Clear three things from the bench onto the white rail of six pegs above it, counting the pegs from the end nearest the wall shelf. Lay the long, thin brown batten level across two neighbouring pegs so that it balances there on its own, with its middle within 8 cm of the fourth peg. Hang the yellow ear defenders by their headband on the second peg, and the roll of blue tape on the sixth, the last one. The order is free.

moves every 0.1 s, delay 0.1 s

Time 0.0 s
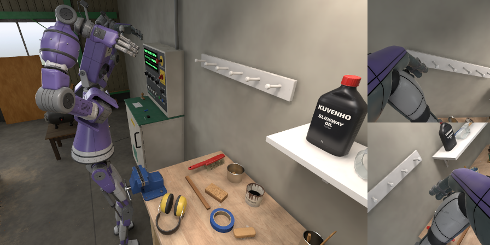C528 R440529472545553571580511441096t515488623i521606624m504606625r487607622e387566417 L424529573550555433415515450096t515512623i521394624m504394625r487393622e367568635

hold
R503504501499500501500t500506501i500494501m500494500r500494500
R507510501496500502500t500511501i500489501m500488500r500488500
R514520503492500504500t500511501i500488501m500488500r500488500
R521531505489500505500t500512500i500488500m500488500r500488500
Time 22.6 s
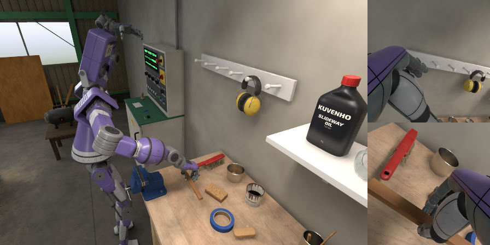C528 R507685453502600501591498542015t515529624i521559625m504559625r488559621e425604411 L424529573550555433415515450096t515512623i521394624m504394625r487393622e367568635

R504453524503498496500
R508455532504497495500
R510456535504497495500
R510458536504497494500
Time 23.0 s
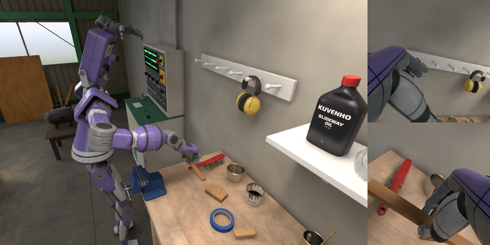C528 R510665465508599505589490545015t515529625i521559625m504560625r487559621e424602411 L424529573550555433415515450096t515512623i521394624m504394625r487393622e367568635

R510458537505497494500
R510457537505497494500
R510457537504497494500
R509458536504497494500
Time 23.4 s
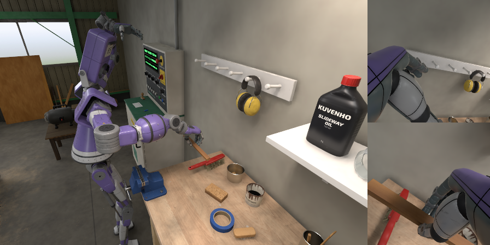C528 R514647480517598512585479548015t515529625i521559625m504560625r487559621e429606413 L423529573550555433415515450096t515512623i521394624m504394625r487393622e367568635

R508457536504497493500
R507457535504497494500
R506455535504498494500e525508518
R504456533503499494500
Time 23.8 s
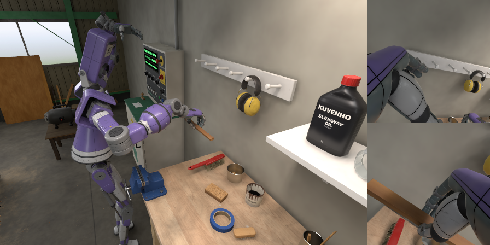C528 R518629496525595518581469550015t515529625i521559625m504560625r487559621e439611420 L423529573550555433415515450096t515512623i521394624m504394625r487393622e367568635

R503455533503499493500
R501455533503499494500
R500454531503500495500
R498452531502500495500
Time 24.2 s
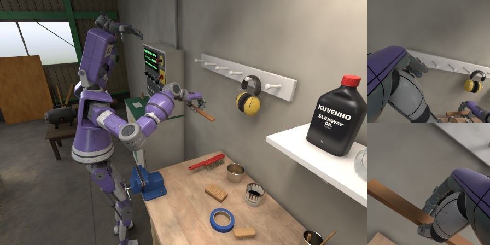C528 R519609509533592522578460549015t515529625i521559625m504560625r487559621e450611430 L424529573550555433415515450096t515512623i521394624m504394625r487393622e367568635

R497452531502501494500
R495452530502502494500
R494451529502502494500e520480533
R493451528501502495500
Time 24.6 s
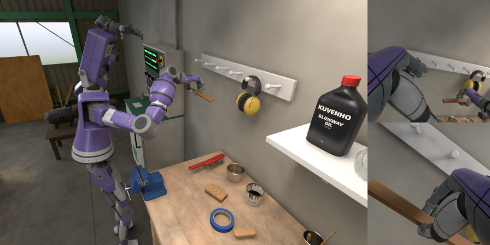C528 R517589522540588524575453546015t515529625i521559625m504560625r487559621e461606444 L424529573550555433415515450096t515512623i521394624m504394625r487393622e367568635

R492451528501502495500
R493451529501502495500
R497454528501502495500t498516495i500490497r500499500
R504459528501502496500
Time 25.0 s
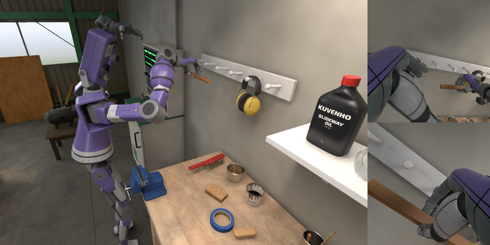C528 R515568534547585524573448544015t515529625i521559625m504560625r487559621e466594460 L423529573550555433415515450096t515512623i521394624m504394625r487393622e367568635

R512464527501501496500
R521472525501501497500r501497499
R528479523
R526487517
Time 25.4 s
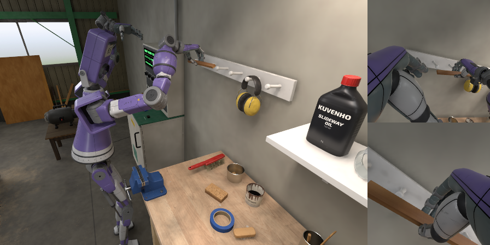C528 R523556545549584524572445542015t514529624i521559625m504560625r488560622e467585475 L423529573550555433415515450096t515512623i521394624m504394625r487393622e367568635

R520494511501500498500
R511498504
R504500501
hold
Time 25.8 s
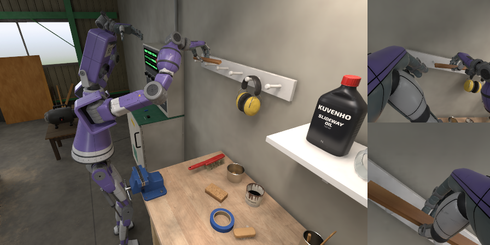C528 R528554547551583524571444542015t514529624i521559625m504560625r488560622e466583479 L424529573550555433415515450096t515512623i521394624m504394625r487393622e367568635

hold
R504501502500501500500t500516496
R508501503
R515502507501501501500e499495508
R520502509502502501500
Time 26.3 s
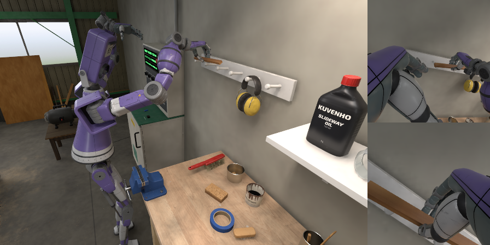C528 R531554548551583524572444541015t514529625i521559625m504560625r488560622e466582481 L424529573550555433415515450096t515512623i521394624m504394625r487393622e367568635

R523502511503503501500
R523501511503503501500
R522503510t501516495
R519505509502502500500
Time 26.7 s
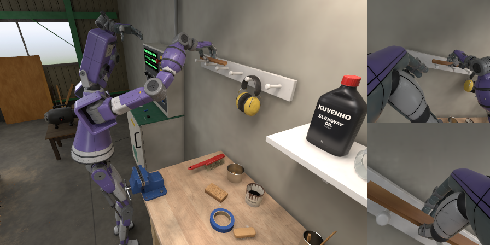C528 R540555553550583525575444536015t514529625i521559625m504560625r488560622e465580489 L423529573550555433415515450096t515512623i521394624m504394625r487393622e367568635

R512506506
R507508503
R504508501
R503508501
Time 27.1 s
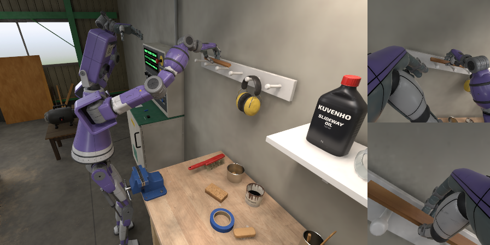C528 R545558555550583526575444535015t514529625i521559625m504560625r488560622e465581492 L424529573550555433415515450096t515512623i521394624m504394625r487393622e367568635

R502507501
R501504501t501512496i499493497m500498499r500498499
Rt500504499i500498499m500499500r500499500
Rt500499500i500501500m500501500r500501500
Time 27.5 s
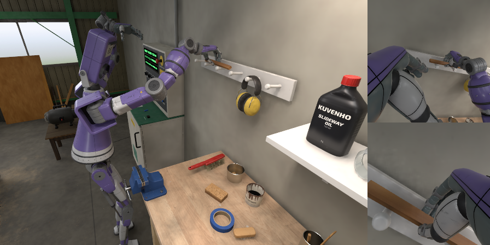C528 R546560555550583526575444534016t514529624i521559625m504560625r488560622e466582491 L424529573550555433415515450096t515512623i521394624m504394625r487393622e367568635

Rt500499500i500501500m500502500r500502500
Rt500499500i500502500m500502500r500503500
Rt500498500i500502500m500503500r500503500
Rt500495500i500507500m500506500r500507500
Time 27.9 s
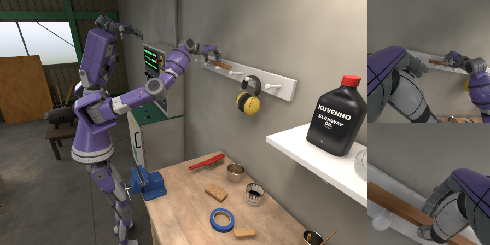C528 R546560555550583526575444534020t514526625i521562625m504562625r488563622e466582491 L424529573550555433415515450096t515512623i521394624m504394625r487393622e367568635

R500500500t500493500i500510500m500509500r500510500
Rt501496500m500508500
hold
hold
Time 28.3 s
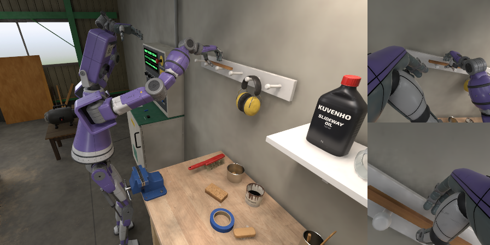C528 R546560555550583526575444534036t515521625i521571625m504572625r488572622e466582491 L424529573550555433415515450096t515512623i521394624m504394625r487393622e367568635

Rt500501500
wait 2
R497498499
R493495496
R486490492
R478487489
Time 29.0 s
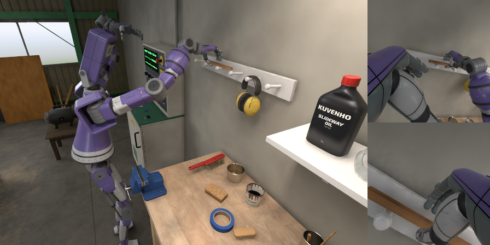C528 R544559554550583526575444534035t515522625i521571625m504572625r488573622e466582489 L424529573550555433415515450096t515512623i521394624m504394625r487393622e367568635

R467488484
R461493480t500501500i500499500m500498500r500498500e502503469
R463502476t500505499i500498500m500499500
R471512473499502501500t500501500i500499500m500499500
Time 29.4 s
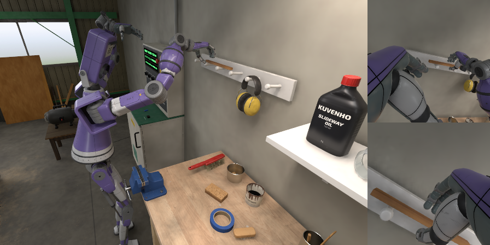C528 R530555548551582526575443534034t515522625i521571625m504571625r488572622e467584477 L423529573550555433415515450096t515512623i521394624m504394625r487393622e367568635

R486525470499503502500
R500534469500504502500
R508541467500505502500
R511543466500506502500
